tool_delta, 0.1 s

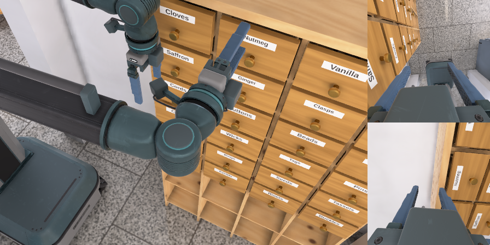R 101 442 467, 45 -1 89, 0 100 1, 44. L -85 681 565, 0 100 0, -45 0 -89, 80. Camera 1890, 0 83 56, 100 0 0

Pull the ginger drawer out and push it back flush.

R499502500500500500500 L500500503500500500500
